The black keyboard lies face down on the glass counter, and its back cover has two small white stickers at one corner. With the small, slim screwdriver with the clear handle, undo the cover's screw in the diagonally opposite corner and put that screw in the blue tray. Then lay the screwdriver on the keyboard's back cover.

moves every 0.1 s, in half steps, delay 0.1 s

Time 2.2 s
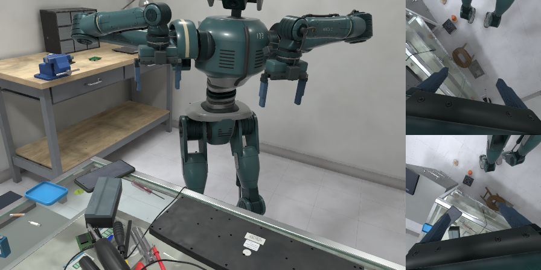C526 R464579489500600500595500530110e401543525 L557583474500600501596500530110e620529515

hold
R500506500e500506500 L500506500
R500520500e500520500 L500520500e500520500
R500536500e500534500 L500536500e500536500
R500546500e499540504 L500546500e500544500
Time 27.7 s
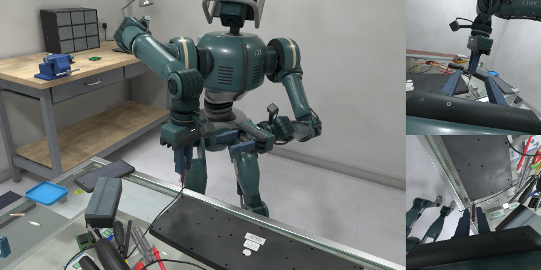C526 R487606416500600500423500436016e449538479 L512597433416500446446499584055e601620521

R498502501500608500500
R501500502501608502500
R503498501501608502500e504494501
R500500500501606502500
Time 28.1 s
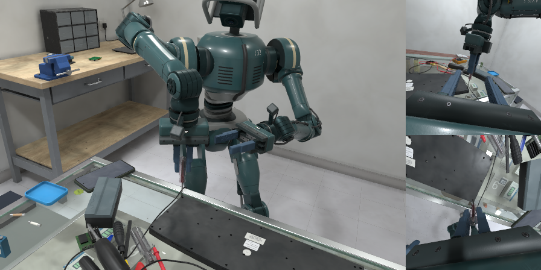C526 R487606417500600500400500499016e451536480 L512597433416500446446499584055e601620521

R498502501501606502500e498502501
R500500500499608503500e498502501
R500500500501606502500e496504501
R500498500500606500500e499502498
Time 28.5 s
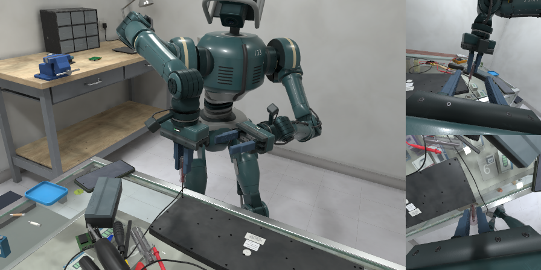C526 R487606417500600500436500577016e451536480 L512597433416500446446499584055e601620521

R500500500500608500500e500498500
R500500500501604502500e500502500
R502500499501586502500
R500500500500562500500
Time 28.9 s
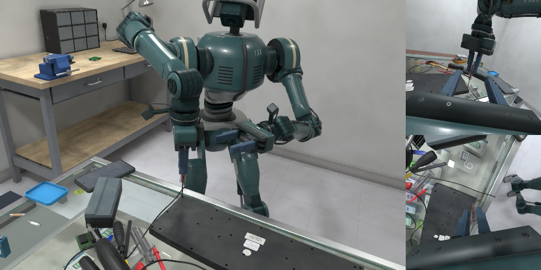C526 R487606417500600500498500600016e451536480 L512597433416500446446499584055e601620521

R500500500500534500500
hold
hold
hold
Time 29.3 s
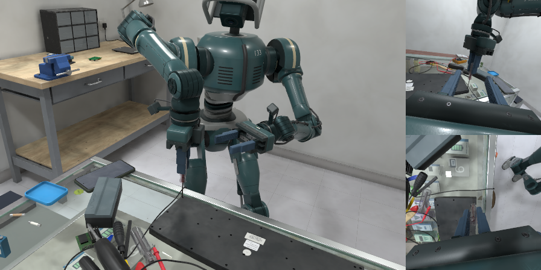C526 R487606417500600500527500596016e452535480 L512597433416500446446499584055e601620521

hold
R502500499
R502502499
R502504499
R500504500
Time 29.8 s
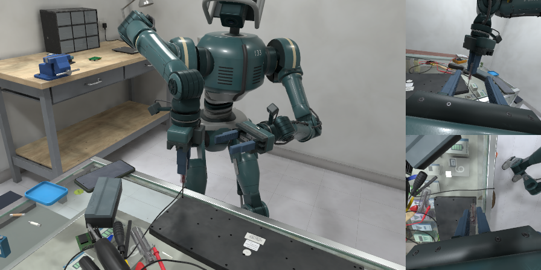C526 R487606416500600500527500596016e452535480 L512597433416500446446499584055e601620521

R500504500
R500504500500496500500
R500504500500478500500
R500504500500456500500
R498504501499430498500
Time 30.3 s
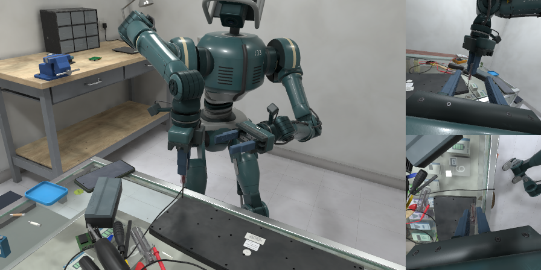C526 R488606416500600500521500598016e452535480 L512597433416500446446499584055e601620521

R498504501499412498500
R498504501499404498500
R500504500500402500500
R500504500500402500500
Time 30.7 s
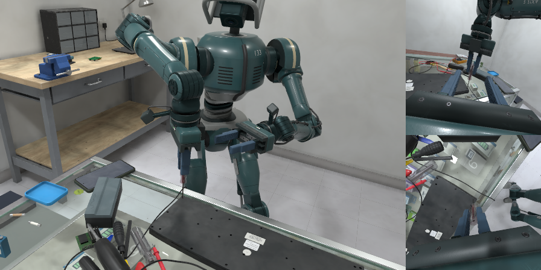C526 R487606417500600500455500589016e449538479 L512597433416500446446499584055e601620521

R498504501500402500500
R498502501499400498500
R498504501501402497500
R498504501500402500500
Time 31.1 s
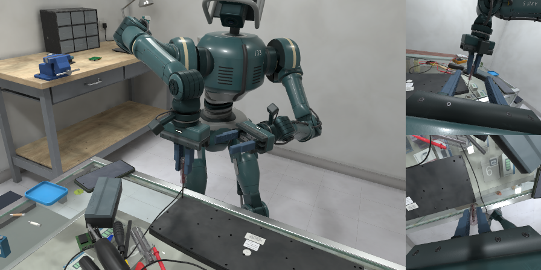C526 R487606417500600500411500546016e448539479 L512597433416500446446499584055e601620521

R500504500500400500500
R497504499500402500500
R497506499500402500500
R497506499500400500500
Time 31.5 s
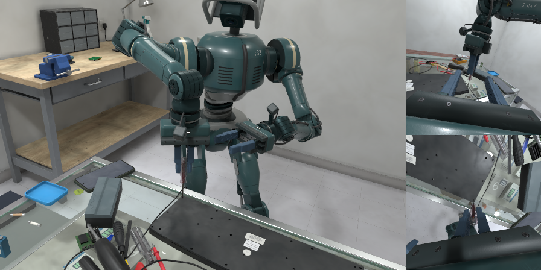C526 R487607417500600500405500469016e447541479 L512597433416500446446499584055e601620521

R497504499500402500500
R497504499500402500500
R497504499500402500500
R500504500500402500500
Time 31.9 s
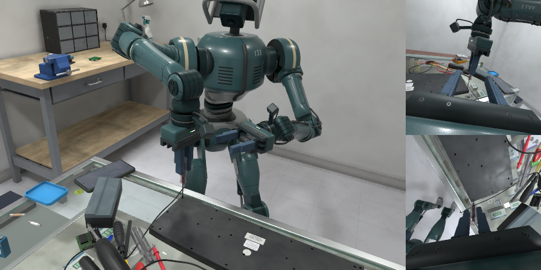C526 R487607417500600500442500419016e446543478 L512597433416500446446499584055e601620521

R500504500500402500500
R497504499500402500500
R497504499499402498500
R497506499499400498500
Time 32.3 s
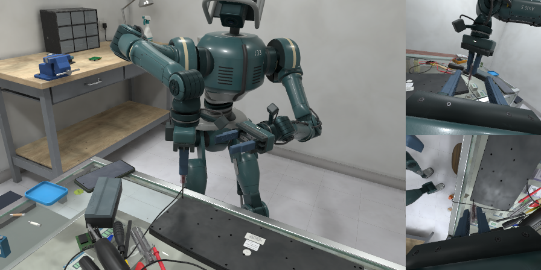C526 R488607417500600500509500400016e446544478 L512597433416500446446499584055e601620521

R500506500500402500500
R500504500500402500500
R500504500500402500500
R500504500499414498500
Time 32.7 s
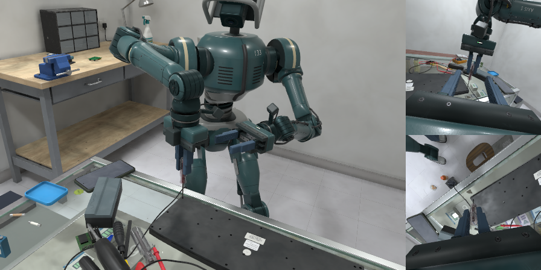C526 R487607417500600500572500430016e445545478 L512597433416500446446499584055e601620521

R500506500500434500500
R500506500500460500500
hold
hold
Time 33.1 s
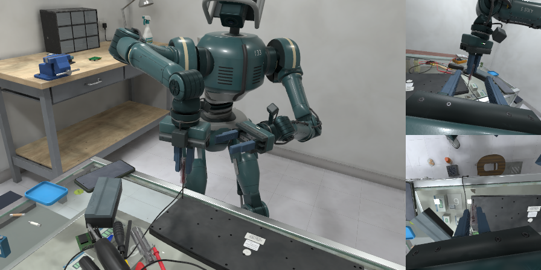C526 R487607417500600500596500473016e445546478 L512597433416500446446499584055e601620521

R500496500
R499494498500504500500
R500496500500522500500
R500498500500544500500
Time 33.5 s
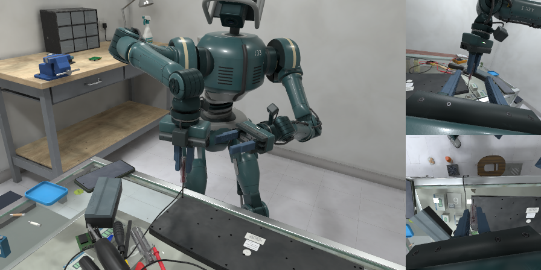C526 R487606417500600500596500472016e445546478 L512597433416500446446499584055e601620521

R500498500500572500500
R499500498500594500500
R500500500500606500500e503492501
R500500500500608500500
